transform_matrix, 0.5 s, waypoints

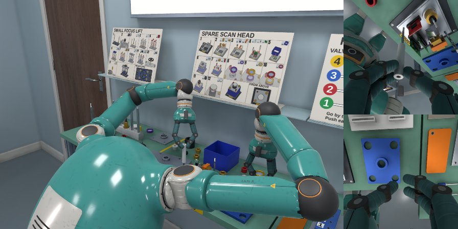R 354 -354 154, 1 0 -100, -1 -100 0, 7, tips 0 -13 146, 12 12 147, -12 12 147. L 340 -52 189, -35 -29 -89, 70 -71 -4, 6, tips 0 12 145, 12 -11 146, -12 -12 147. Base. Camera -410 -595 651, 73 59 -34, 63 -77 0
right matrix: 1.000 -0.013 0.007 0.354 -0.013 -1.000 0.002 -0.354 0.007 -0.002 -1.000 0.154; gripper: 0.007; thumb: 0.000 -0.013 0.146; index: 0.012 0.012 0.147; middle: -0.012 0.012 0.147
left matrix: 0.617 0.703 -0.353 0.340 0.640 -0.710 -0.294 -0.052 -0.458 -0.045 -0.888 0.189; gripper: 0.006; thumb: 0.000 0.012 0.145; index: 0.012 -0.011 0.146; middle: -0.012 -0.012 0.147
base: 0.000 0.000 0.000

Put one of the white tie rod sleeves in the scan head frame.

right matrix: 1.000 -0.022 0.007 0.354 -0.022 -1.000 0.001 -0.354 0.007 -0.001 -1.000 0.154; thumb: 0.000 -0.012 0.146; index: 0.012 0.011 0.147
left matrix: 0.616 0.704 -0.354 0.340 0.641 -0.709 -0.295 -0.052 -0.459 -0.046 -0.887 0.134; gripper: 0.000; thumb: 0.000 0.005 0.143; index: 0.012 -0.007 0.144; middle: -0.012 -0.007 0.145
